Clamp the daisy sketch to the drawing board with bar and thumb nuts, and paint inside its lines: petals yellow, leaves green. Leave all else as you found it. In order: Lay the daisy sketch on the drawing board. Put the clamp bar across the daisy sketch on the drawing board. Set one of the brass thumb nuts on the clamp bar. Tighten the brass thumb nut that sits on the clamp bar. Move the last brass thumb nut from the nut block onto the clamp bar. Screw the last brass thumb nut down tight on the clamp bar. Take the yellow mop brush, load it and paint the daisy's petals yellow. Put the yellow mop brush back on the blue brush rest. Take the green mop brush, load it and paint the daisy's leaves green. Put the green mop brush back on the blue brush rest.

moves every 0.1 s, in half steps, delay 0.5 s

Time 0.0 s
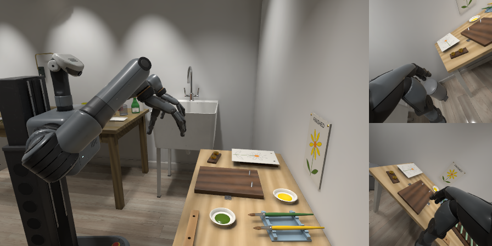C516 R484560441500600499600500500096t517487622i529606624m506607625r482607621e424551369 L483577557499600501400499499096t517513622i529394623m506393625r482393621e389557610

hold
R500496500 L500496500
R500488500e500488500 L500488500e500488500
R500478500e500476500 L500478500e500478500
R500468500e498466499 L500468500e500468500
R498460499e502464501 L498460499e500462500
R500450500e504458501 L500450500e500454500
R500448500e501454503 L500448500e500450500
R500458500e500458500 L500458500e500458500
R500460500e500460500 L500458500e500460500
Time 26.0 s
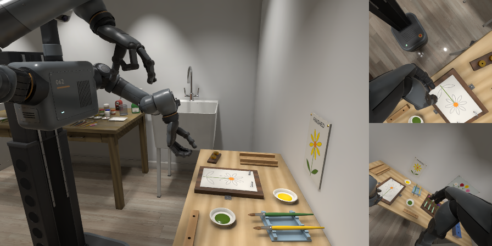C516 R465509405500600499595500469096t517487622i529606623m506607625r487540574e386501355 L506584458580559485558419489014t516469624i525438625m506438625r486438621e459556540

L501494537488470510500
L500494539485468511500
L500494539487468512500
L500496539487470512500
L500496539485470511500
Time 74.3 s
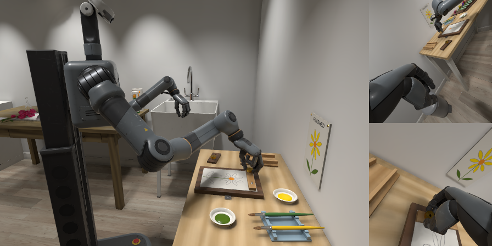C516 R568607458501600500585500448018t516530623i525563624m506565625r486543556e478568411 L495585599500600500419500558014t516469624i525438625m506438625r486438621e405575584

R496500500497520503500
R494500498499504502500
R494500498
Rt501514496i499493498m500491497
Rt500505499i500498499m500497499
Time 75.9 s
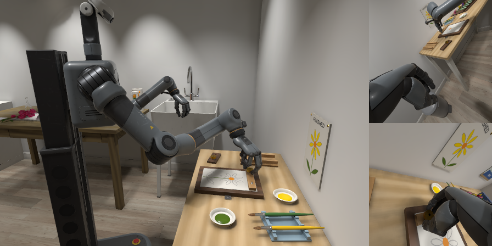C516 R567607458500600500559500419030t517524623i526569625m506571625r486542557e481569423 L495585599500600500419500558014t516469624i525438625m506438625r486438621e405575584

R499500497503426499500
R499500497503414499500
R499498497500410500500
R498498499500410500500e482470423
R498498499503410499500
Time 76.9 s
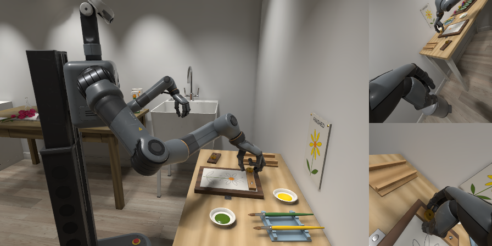C516 R567607458500600499600500501036t517521623i526573625m506573624r487540566e475565400 L495585599500600500419500558014t516469624i525438625m506438625r486438621e405575584

R503498499502492501500t500503500i499495500m500496500
R500500500502542501500t500503500i500500499m500495500
R497500501500564500500t500503500m500496500
R498500499500564500500i500496499m500498499
R501500498500542500500t501510498i499491499m500494498r500500498
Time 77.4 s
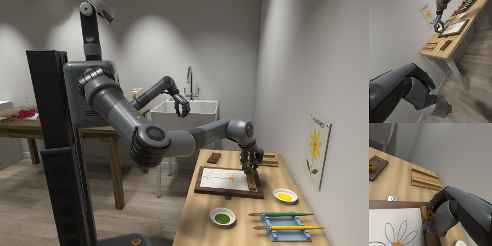C516 R567607458500600499567500575025t517525623i525567625m506568624r487540566e479551389 L495585599500600500419500558014t516469624i525438625m506438625r486438621e405575584

Rt501517495i499488498m500490496r500500497
Rt502518494i499490497m500489495
Rt502519494i499489497m500488496r500500497
R500500496500508500500r500500497
R499502497497544501500m500488496
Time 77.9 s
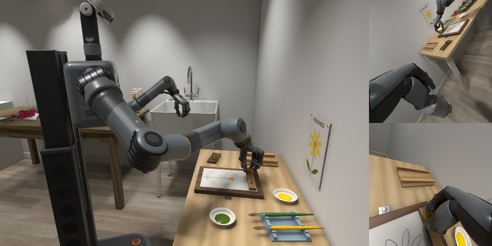C516 R567607458500600500591500541021t517528623i525564624m506567625r487540566e476557390 L494585599500600500419500558014t516469624i525438625m506438625r486438621e405575584

R501502498497574501500r500500497
R500502496500556500500
R500502496500522500500
Rt503519494r500501498
R498502495
R498502495497506501500
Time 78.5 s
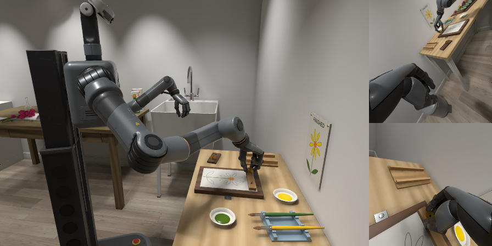C516 R567606458500600500598500518018t516530623i525562625m506566625r487540561e475562396 L494585599500600500419500558014t516469624i525438625m506438625r486438621e405575584

R498502495497530501500r500501499e508504518
R500502496499550502500
R497502497499538502500
R497502497499516502500
hold
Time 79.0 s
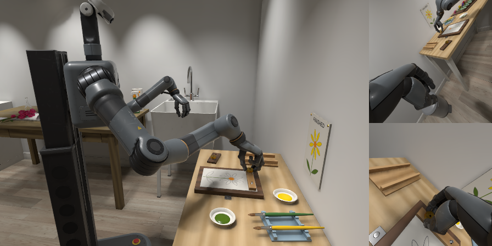C516 R567606459501600501600499501018t516530623i525562625m506566625r487541558e475564398 L495585599500600500419500558014t516469624i525438625m506438625r486438621e405575584

hold
R498502495499544502500
R498502495499580502500
R497502497497560501500
hold
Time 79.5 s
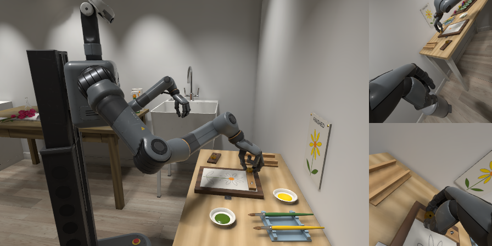C516 R568606459501600501597500475018t516530623i525562625m506566625r487542557e476566403 L495585599500600500419500558014t516469624i525438625m506438625r486438621e405575584

Rt506519494i499489496r500501500
hold
Rt504514496i499491497m500491497
Rt500505499i500497499m500497499
Rt499500500i500501500m500501500r500499500
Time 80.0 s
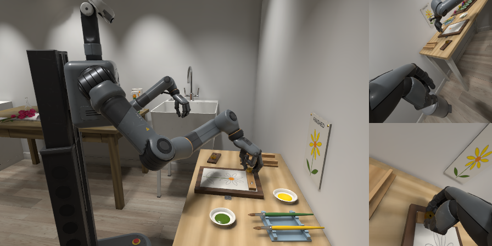C516 R568606459501600500581499442018t515530623i525562625m506566625r487542557e479568413 L495585599500600500419500558014t516469624i525438625m506438625r486438621e405575584

Rt499499500i500501500m500501500
R495502496499502502500t500498500i500501500m500501500
Rt500497500i500502500m500502500
Rt500494500i501506500m500505499r500500501
Rt501491500i501512499m500508499r500499505
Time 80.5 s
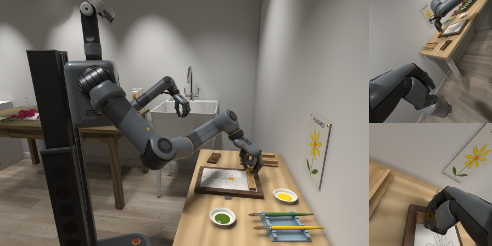C516 R568606459501600500581499441020t515529623i525563625m506567626r486543557e479568413 L495585599500600500419500558014t516469624i525438625m506438625r486438621e405575584

Rt501493500i501511499m500505499r500498506
Rt501496500i501505500r500498506
Rt501499500i500499500r500500505
hold
R499498502r500500502 L498500499
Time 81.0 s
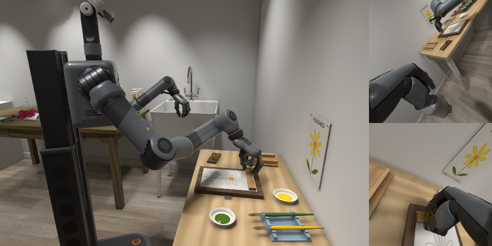C516 R567607458500600500580500440030t515524623i526569625m506572625r487542557e479568413 L495585599500600500419500558014t516469624i525438625m506438625r486438621e405575584

R500486500r500500501
R501472498 L500500500
R501456498
R500446500e515484495
R499446502
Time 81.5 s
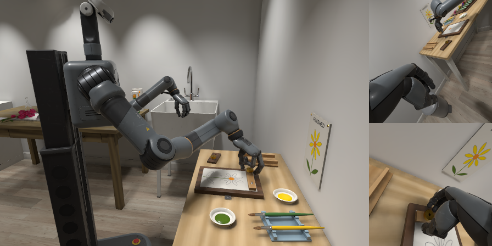C516 R567607458500600500580500440040t516519623i526575624m506575624r487540565e479568413 L495585599500600500419500558014t516469624i525438625m506438625r486438621e405575584

R500456500
R500474500
R500490500
hold
hold
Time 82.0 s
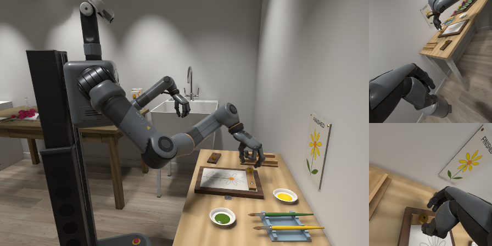C516 R567598458500600500580500440040t517519623i526575624m506575624r487540566e481566413 L494585599500600500419500558014t516469624i525438625m506438625r486438621e405575584

R491500512500486500500
R482498525500474500500
R475498533500468500500
R474498535500464500500
R474500535500462500500
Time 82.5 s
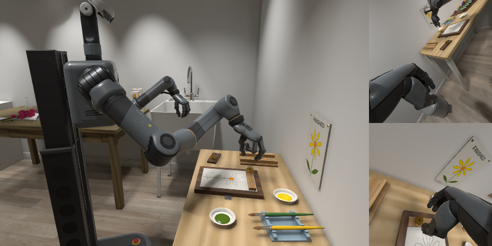C516 R567592458500600500580500440040t517519623i526575624m506575624r487540566e482565413 L494585599500600500419500558014t516469624i525438625m506438625r486438621e405575584

R475500538502462501500
R473500537502464501500
R473500537500464500500e496496483
R474502535500464500500e498494482
R474502535502464501500
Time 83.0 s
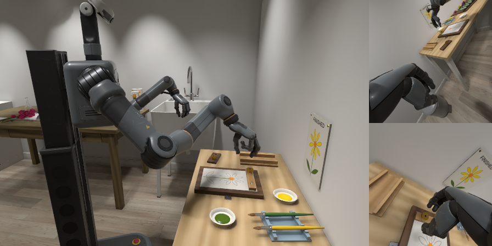C516 R562591466500600499593500464040t517519623i526575624m506575624r487540566e480566409 L494585599500600500419500558014t516469624i525438625m506438625r486438621e405575584

R474502535502464501500
R474504535500464500500
R473506537500462500500
R473506537500462500500
R473506537502464501500
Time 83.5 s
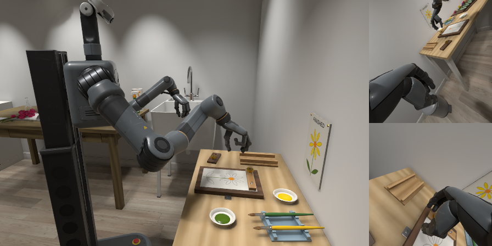C516 R555592476500600499600500498040t517519623i526575624m506575624r487540566e478565404 L494585599500600500419500558014t516469624i525438625m506438625r486438621e405575584

R476506536502464501500
R476508536502464501500
R474508535500464500500
R473508537500462500500
R474508535502464501500
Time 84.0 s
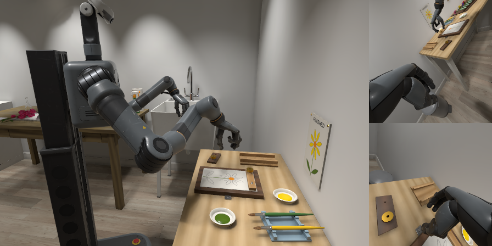C516 R547593486500600499594500533040t517519623i526575624m506575624r487540566e478565403 L494585599500600500419500558014t516469624i525438625m506438625r486438621e405575584

R477508532502468501500
R482508525500474500500
R488504515500486500500e506492500
hold
R500500500
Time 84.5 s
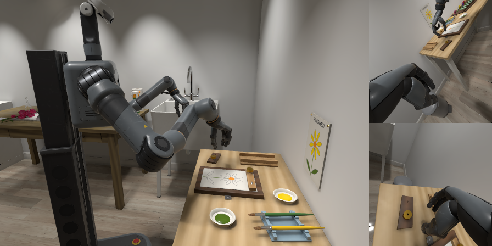C516 R541595495500600499579501561040t517519623i526575624m506575624r487540566e479564403 L494585599500600500419500558014t516469624i525438625m506438625r486438621e405575584

hold
R500504500
R497520503
R493540506502498501500
R493548506
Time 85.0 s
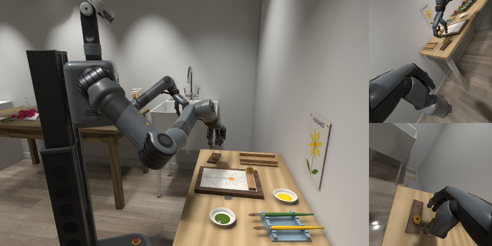C516 R537597501500600499566500575040t517519623i526575624m506575624r487540566e480562403 L494585599500600500419500558014t516469624i525438625m506438625r486438621e405575584

R494544504
R497536503
R497530503
R500526500
R501522498
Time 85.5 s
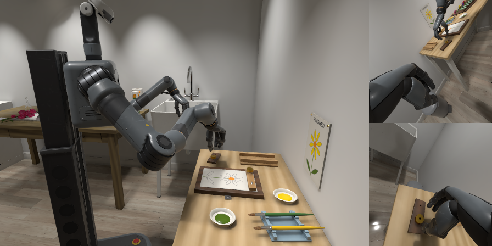C516 R536601501499600500566500575040t517519623i526575624m506575624r487540566e479564404 L494585599500600500419500558014t516469624i525438625m506438625r486438621e405575584

R500514500
hold
hold
Rt500502500i500498500m500498500
Rt500505500i500496500m500495500
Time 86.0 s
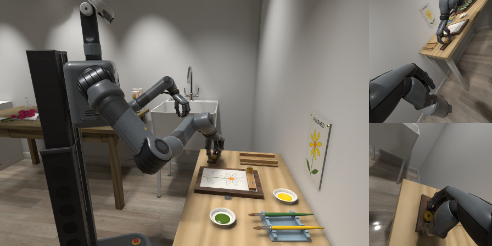C516 R536612502499600500566500575040t517519623i526575624m506575624r487540566e476567405 L494585599500600500419500558014t516469624i525438625m506438625r486438621e405575584

Ri500496500
Rt500504500i500496500m500495500
Rt500504500i500496500m500495500
Ri500496500m500495500
Rt500504500i500496500m500495500
Rt500504500i500496500m500495500
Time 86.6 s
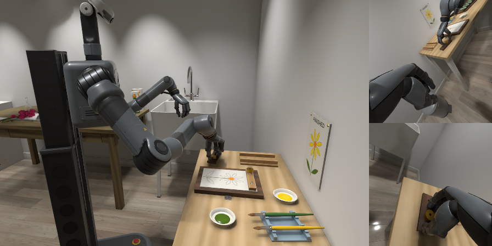C516 R535613502500600500566500575037t517520623i526573624m506573624r487540566e476567405 L494585599500600500419500558014t516469624i525438625m506438625r486438621e405575584

Rt500504500i500496500m500501500
Rt501500500i500501500m500499500
Rt501505499i500499500m500497499
Rt501509498i500496499m500494498r500500497
R500498500
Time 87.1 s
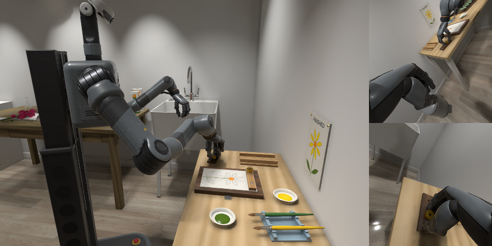C516 R535613502499600500566500575025t517525623i525567624m506566625r487540566e476567405 L494585599500600500419500558014t516469624i525438625m506438625r486438621e405575584

R500490500t500509498i500495499m500494498r500500497
R500478500t500509498r500500497
R496466499t500510498r500500497
R494454500r500500497
R491440501t501511497r500500497
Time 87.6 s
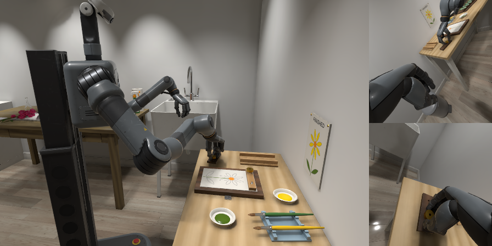C516 R535613502499600500566500575021t517528623i525565625m506564625r487540565e476567405 L494585599500600500419500558014t516469624i525438625m506438625r486438621e405575584

R489434502i500495498m500494498
R490440503r500501498
R493456502r500501498
R496478500t501511497
Rr500501499
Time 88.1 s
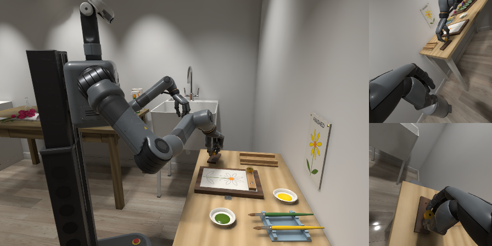C516 R535606502500600500566500575020t516528624i525565625m506564625r487540561e477566404 L494585599500600500419500558014t516469624i525438625m506438625r486438621e405575584

hold
hold
R510496480500496500500
R521490457500492500500
R530488432503488499500
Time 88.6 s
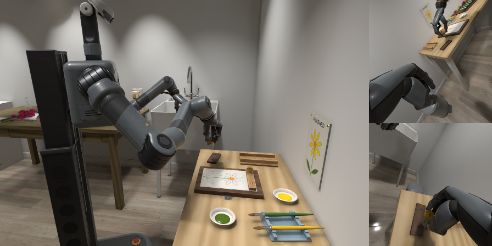C516 R532593503500600500566500575020t517528623i525565624m506564625r487542557e480563404 L494585599500600500419500558014t516469624i525438625m506438625r486438621e405575584

R538486416503484499500
R542486407503482499500
R545488406500482500500t501513497i500494499m500493497r500501500
R544494408500484500500
R544498408503484499500
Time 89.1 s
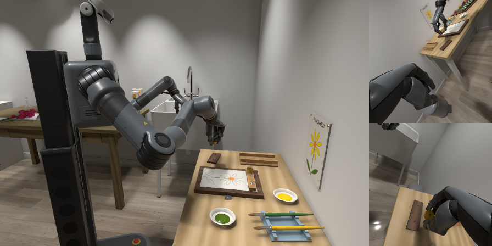C516 R537591494500600501561499579020t517528623i525565624m506564625r487542557e479559397 L494585599500600500419500558014t516469624i525438625m506438625r486438621e405575584

R541506409503482499500
R542508407500482500500
R541514409500484500500
R540520417501486498500
R533526431500488500500
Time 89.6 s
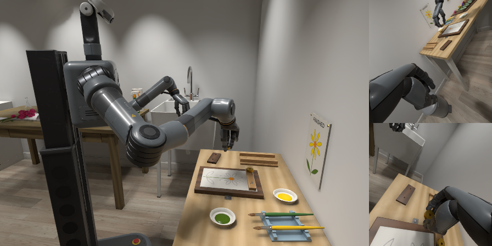C516 R548589469501600502548498588020t516528623i525564624m506564624r486543557e475549383 L494585599500600500419500558014t516469624i525438625m506438625r486438621e405575584

R524530447500492500500
R518532460
R515534467
R513534473
R510530478
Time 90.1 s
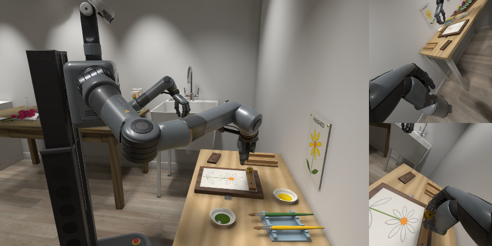C516 R559594445500600504534497594020t516528623i525564624m506564624r486543557e474546381 L494585599500600500419500558014t516469624i525438625m506438625r486438621e405575584

R505518487e504498501
hold
R500498500
hold
hold
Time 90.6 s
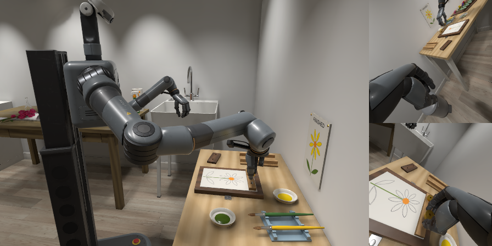C516 R563603436500600503533497594020t516528623i525564624m506564624r486543557e474548383 L494585599500600500419500558014t516469624i525438625m506438625r486438621e405575584

R501502498500498500500
R501504498499498502500
R500504500
R498504499499500502500
R498506499
R500506500501500503500
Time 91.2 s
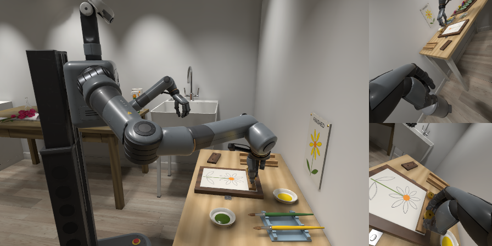C516 R563604436501600503533497594020t516528623i525564624m506564624r486543557e475548383 L494585599500600500419500558014t516469624i525438625m506438625r486438621e405575584

R500506500
R500506500
R498506499
R498504499
R500502500
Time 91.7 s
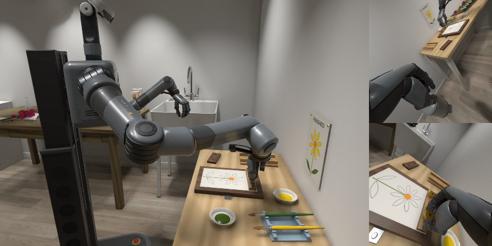C516 R563605435499600503532498595020t516528623i525564624m506564624r486543557e475548383 L494585599500600500419500558014t516469624i525438625m506438625r486438621e405575584

hold
hold
R500500500498510499500
R498500499496518499500
R498498499496522499500
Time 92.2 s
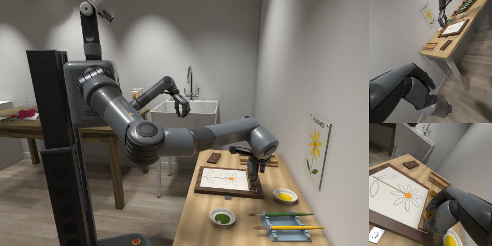C516 R563606435498600503532497595020t516528623i525564624m506564624r486543557e475549384 L494585599500600500419500558014t516469624i525438625m506438625r486438621e405575584

R500498500498524499500
R501498498498524499500
R499498497496526499500t502509498i500497499m500495499
R501498498496540499500
R501498498497556501500t502511497i500495499m500493498
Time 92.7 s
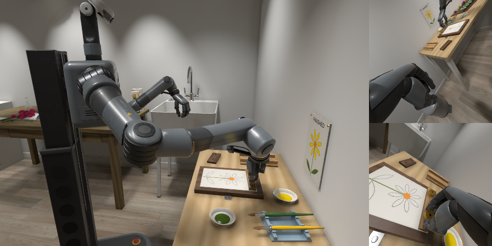C516 R563606435499600502543499590020t516528623i525564624m506564624r486543557e473548382 L494585599500600500419500558014t516469624i525438625m506438625r486438621e405575584

R498498499499570502500t501509498i500496499m500495498
R500500500500582500500i500495499m500494498
R500500500500588500500t501510497
R500500500498588499500t501512497i500494499m500493498
R500500500498580499500t501513496i500494498m500493497
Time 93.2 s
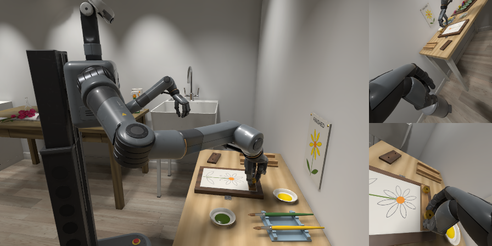C516 R563606435500600500571501571020t517528624i525565624m506564625r486543557e468548378 L494585599500600500419500558014t516469624i525438625m506438625r486438621e405575584

R500500500500564500500t501509498i500495499m500494498
R500500500500536500500t500503499i500499499m500498499
Rt500499500i500501500m500501500
Rt500499500i500502500m500502500
Rt500499500i500502500m500502500
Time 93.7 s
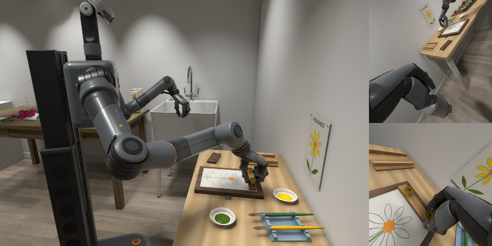C516 R563606436500600500600500501020t517528623i525564625m506564625r486543557e464560384 L494585599500600500419500558014t516469624i525438625m506438625r486438621e405575584

Rt500498500i500503500m500503500
Rt500496500i500505500m500504500
R500498500500502500500i500503500m500504500
Rt500498500r500498504
R500500500r500499505
Rr500499505
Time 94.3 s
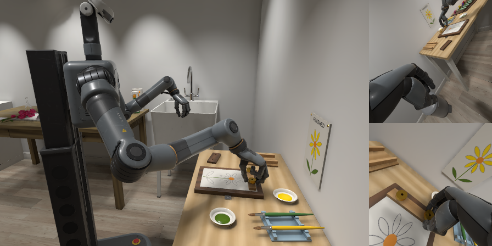C516 R563606436500600500599500485025t517526624i525567624m506567625r486543557e465563387 L494585599500600500419500558014t516469624i525438625m506438625r486438621e405575584

Rr500499505
Rr500499505
Rr500499504
hold
hold
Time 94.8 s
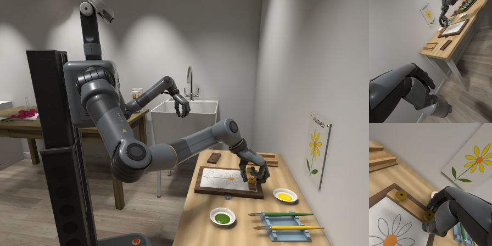C516 R563606436500600500599500484032t517523624i526570624m506571625r487542561e465563387 L494585599500600500419500558014t516469624i525438625m506438625r486438621e405575584

R502498501499500491500
R506498500496500483500
R516498508496500488500
R528500515500500496500t500501500
R533500515
